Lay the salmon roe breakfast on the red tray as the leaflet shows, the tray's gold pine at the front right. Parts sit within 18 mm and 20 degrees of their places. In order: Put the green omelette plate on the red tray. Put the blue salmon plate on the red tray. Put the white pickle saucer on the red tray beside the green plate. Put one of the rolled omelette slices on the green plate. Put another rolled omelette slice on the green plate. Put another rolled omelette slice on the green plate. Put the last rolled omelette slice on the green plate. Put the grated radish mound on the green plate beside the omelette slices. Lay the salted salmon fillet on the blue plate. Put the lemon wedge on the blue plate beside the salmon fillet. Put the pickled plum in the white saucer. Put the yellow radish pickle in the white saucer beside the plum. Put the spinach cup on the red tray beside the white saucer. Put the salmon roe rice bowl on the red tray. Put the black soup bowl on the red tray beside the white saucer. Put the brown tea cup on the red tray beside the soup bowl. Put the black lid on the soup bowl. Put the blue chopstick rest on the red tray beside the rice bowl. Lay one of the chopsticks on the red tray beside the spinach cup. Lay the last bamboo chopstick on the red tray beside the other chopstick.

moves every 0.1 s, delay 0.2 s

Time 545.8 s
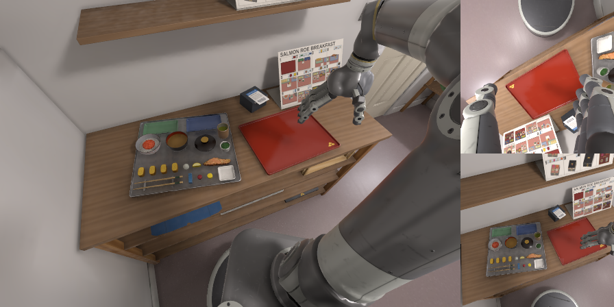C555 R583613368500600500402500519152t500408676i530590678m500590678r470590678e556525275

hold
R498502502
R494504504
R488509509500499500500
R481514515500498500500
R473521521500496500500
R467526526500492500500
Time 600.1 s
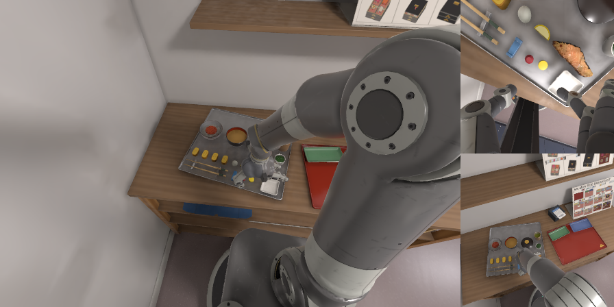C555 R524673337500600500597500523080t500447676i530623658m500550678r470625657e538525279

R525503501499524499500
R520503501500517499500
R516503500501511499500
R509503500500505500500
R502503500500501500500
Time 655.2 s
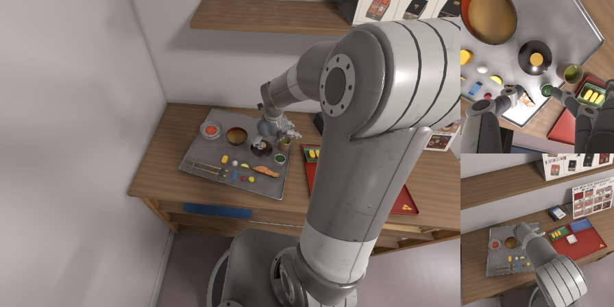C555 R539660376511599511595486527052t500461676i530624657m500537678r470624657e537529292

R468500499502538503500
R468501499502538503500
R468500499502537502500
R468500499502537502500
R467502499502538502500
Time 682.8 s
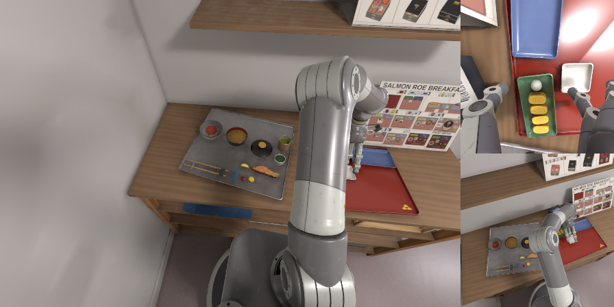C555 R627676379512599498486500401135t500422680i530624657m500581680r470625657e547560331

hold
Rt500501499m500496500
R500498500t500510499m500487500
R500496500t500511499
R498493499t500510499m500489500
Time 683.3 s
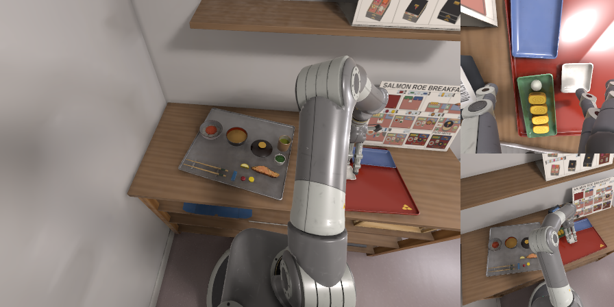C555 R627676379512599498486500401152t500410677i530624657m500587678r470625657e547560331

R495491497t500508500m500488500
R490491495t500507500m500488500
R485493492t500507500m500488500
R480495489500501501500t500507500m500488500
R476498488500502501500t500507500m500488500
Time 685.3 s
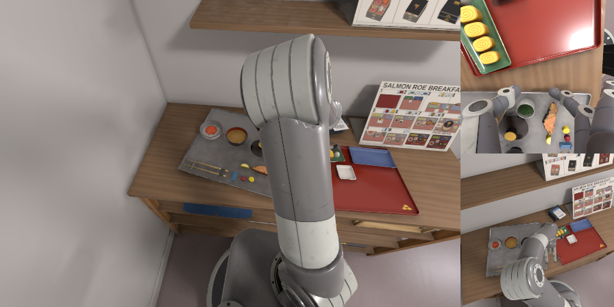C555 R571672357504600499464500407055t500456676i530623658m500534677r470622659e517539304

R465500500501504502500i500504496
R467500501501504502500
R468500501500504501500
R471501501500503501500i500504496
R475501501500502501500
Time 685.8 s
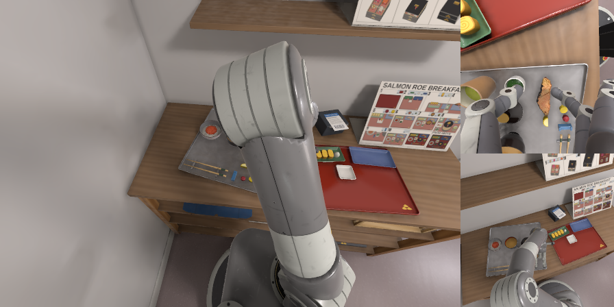C555 R552672358501600500457500410055t500460676i530622660m500538678r470624657e509538297

R481503501500501501500e484506497
R485505501e485507500
R490507500e493505502
R496507500
R500505500
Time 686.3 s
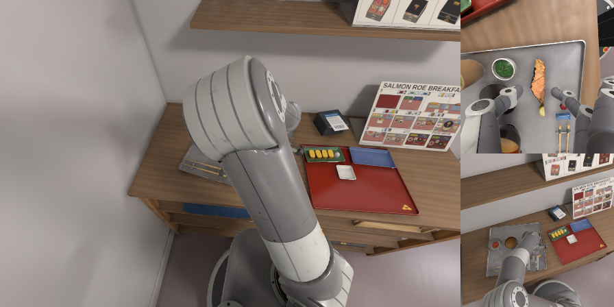C555 R540673358501600500454500411055t500460676i530622660m500538678r470625656e501541294

hold
hold
hold
R500504500
R500509501500501500500
R500515501
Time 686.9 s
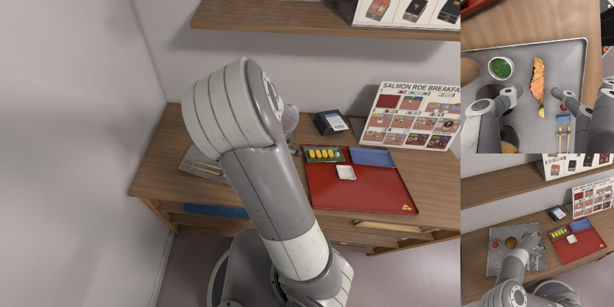C555 R540675358500600500454500411055t500460676i530622660m500538678r470625656e500542295

R500518501500501500500
R500516500
R500512499
R500508499
R500504500
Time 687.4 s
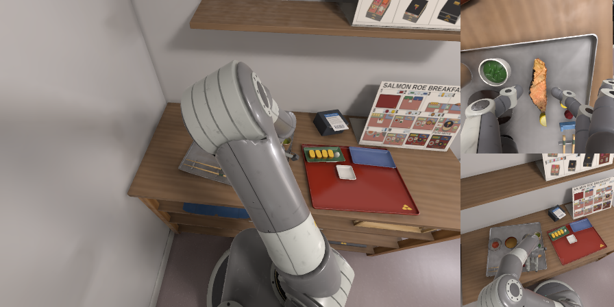C555 R539683358500600499453500412055t500460676i530622660m500538678r470625656e498546300

hold
hold
Rt500504500i500503497m500496500
Rt500512500m500488500
Rt500512500
Rt500508500m500493500
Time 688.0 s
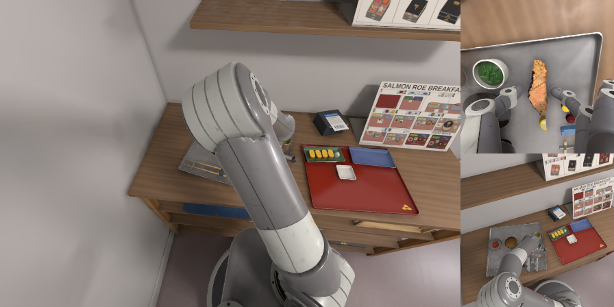C555 R539685358500600500453500412054t500460676i530622660m500537678r470625656e498547302

Rt500503499i500503498m500496499r500499502
Rt500504498i500499500m500491497r500496503
Rt500506498i500494504m500488496r500493506
Ri500492506m500489497r500493506
Rt500508498i500492506r500492506
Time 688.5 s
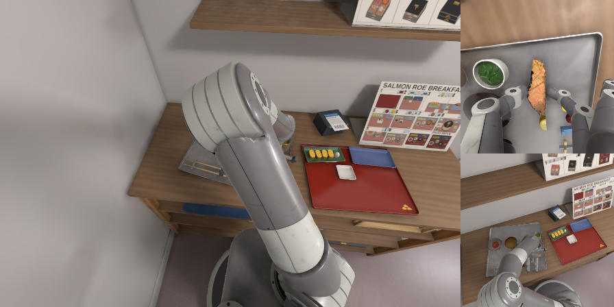C555 R539685358500600500453500412036t500469676i530622660m500528678r470624658e498547302

Ri500492505r500492506
Ri500492505r500492506
Ri500492505m500490497r500492505
R500495500i500492505r500492505
R501488500i500492505r500492505
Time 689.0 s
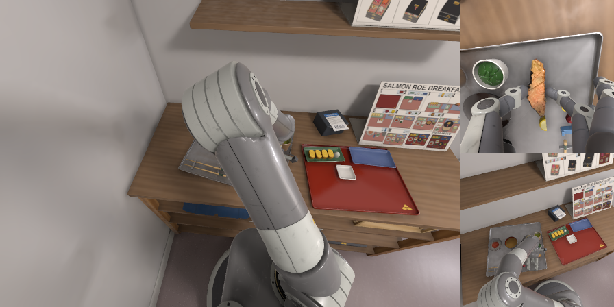C555 R539685358500600500453500412034t500470676i530609668m500527677r470612667e498547302

R502478500i500491504r500492505
R505469501i500492504r500492504
R518464503
R533463505500499500500
R547472507500497500500r500497501
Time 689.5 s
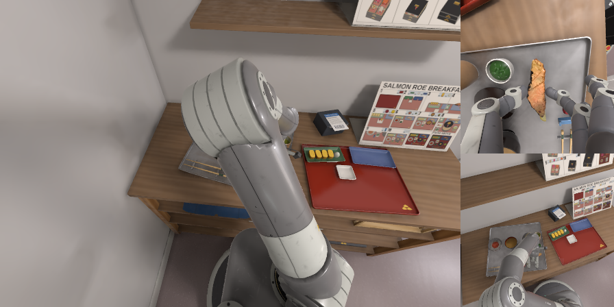C555 R541676358500600500453500412034t500470676i530597675m500527677r470600674e500542296

R556483508499497500500
R560492509499497500500
R561497509500496500500
R560500509500496500500
R560500509500497500500
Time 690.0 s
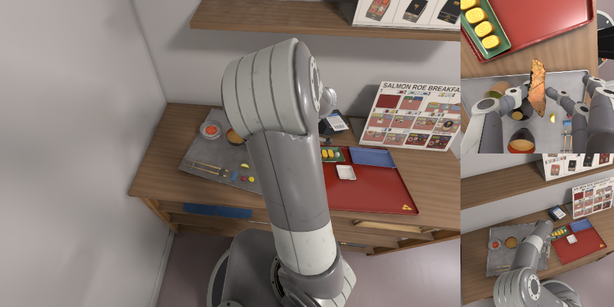C555 R566663362500600500457500410034t500470676i530595676m500527677r470595676e513539300

R560500509501497499500
R561499508501497499500
R560499508501497500500
R560500509501496500500
R561500509501496499500
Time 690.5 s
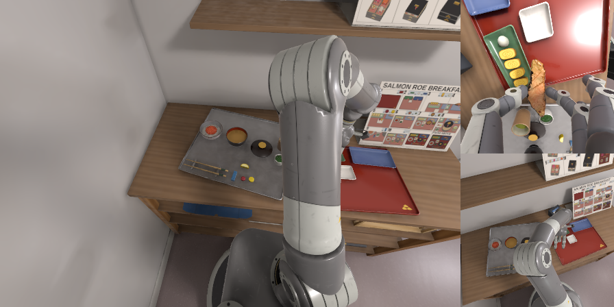C555 R600663367500600499464499407034t500470676i530595676m500527677r470595676e531545317

R560500508501497499500
R560500508501497499500
R560500509501496499500
R560503509501496499500
R558509509501497500500
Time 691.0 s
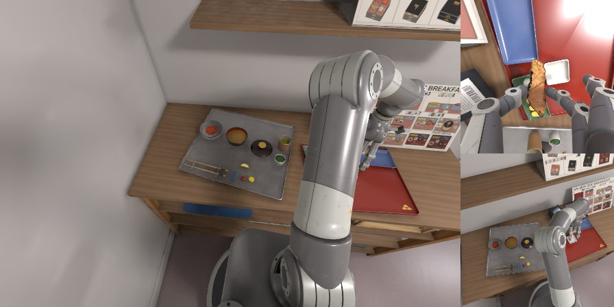C555 R634663371499600499470499405034t500470676i530595676m500527677r470595676e554556328

R549517507501498500500
R538524506
R520526504502499499500
R507523502
R500514501
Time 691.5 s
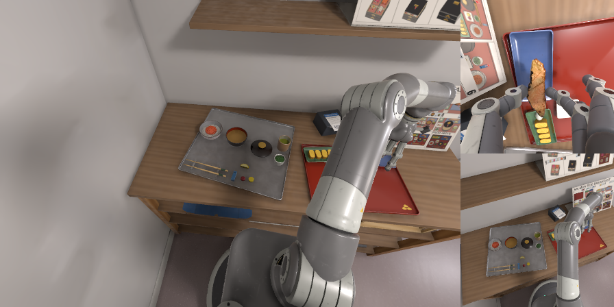C555 R663670375499600499475498403034t500470676i530595676m500527677r470595676e579574332

R499507501
hold
hold
R499499500500500499500
hold
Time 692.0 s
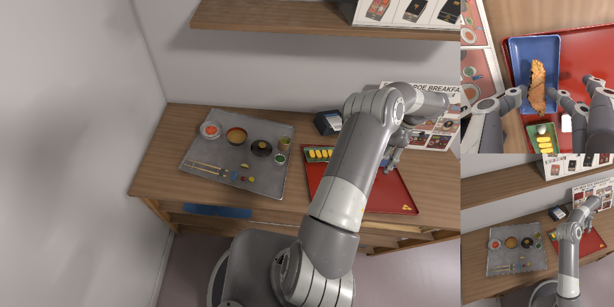C555 R665678376499600500476500403034t500470676i530595676m500527677r470595676e581578333

hold
R501505500
R501510500500499500500
R500512501
R500511500
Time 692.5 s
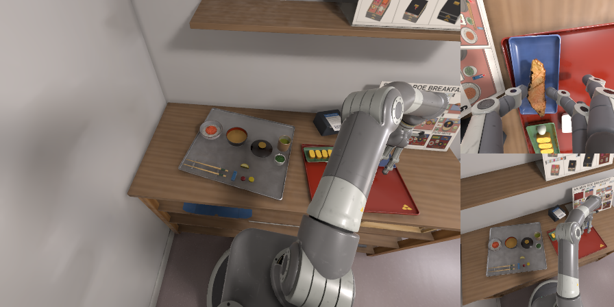C555 R665678376500600500476500403034t500470676i530595676m500527677r470595676e581578334

R500508500
R500505500
hold
hold
hold
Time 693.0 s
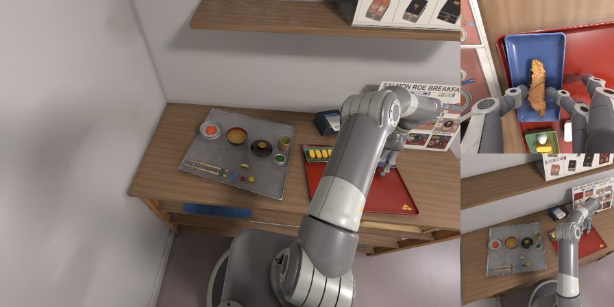C555 R665684376500600500477500403034t500470676i530595676m500527677r470595676e582581335

Rt500504499m500495499
Rt500500501m500499500
Rt500498500m500501500
Rt500497500m500503500
Rt500497500m500503500
Rt500497500
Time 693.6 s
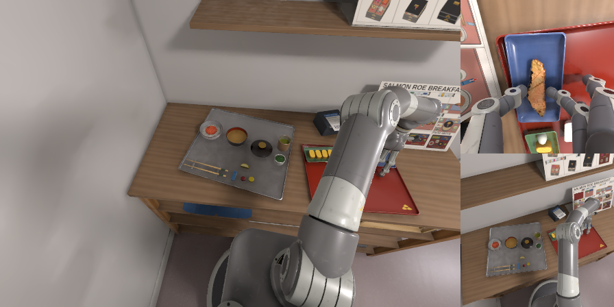C555 R665684376500600500477500403037t500468676i530595676m500528678r470595676e582580335

Ri500511494m500502500r500511494
Ri500519489m500502500r500517491
Ri500523486m500502500r500517490
Ri500517488r500515490
Rr500512492
Ri500504497
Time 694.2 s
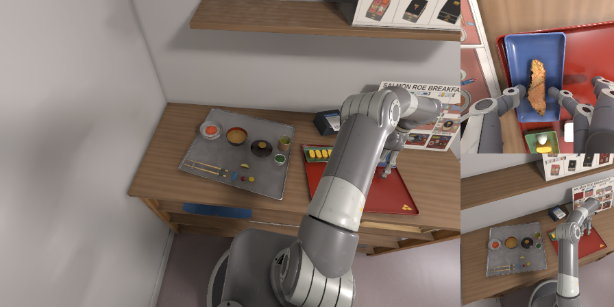C555 R665684376500600500477500403043t500465676i530611667m500532678r470609668e582580335

hold
hold
R500498499503500500500
R500497498505500499500
R500496498506500498500
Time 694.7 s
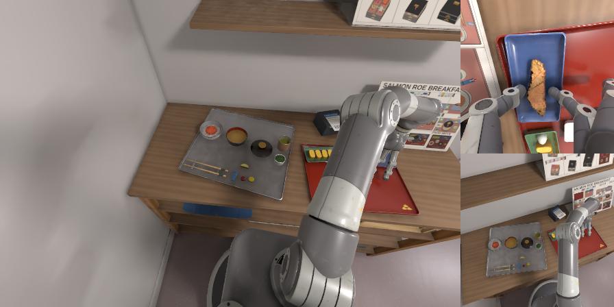C555 R665684376500600501477501403044t500465676i530621660m500532678r470621660e582580334

R499496500506500498500i500502498r500502498
R500497503504500499500i500503498
R501498506i500503497r500503497
R502500508
R502500507i500501499
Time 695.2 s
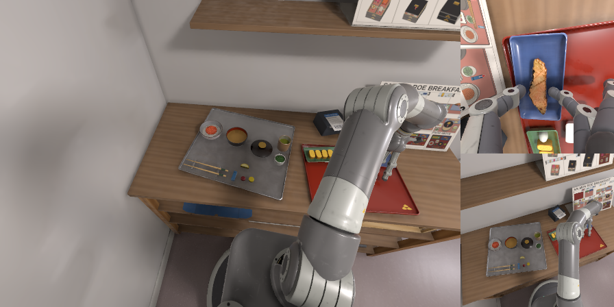C555 R665682377503599510477510403044t500465676i530623658m500532678r470623659e580574332

R501496503
R500492499
R499487498
R500485499
R500489500
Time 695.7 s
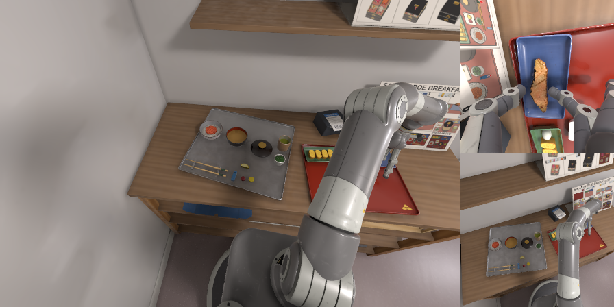C555 R666679379503599510477510403044t500465676i530625657m500533678r470624657e581575332

R500495500
hold
hold
R499495500t500496500m500504500
R497491500500499500500t500494500m500506500
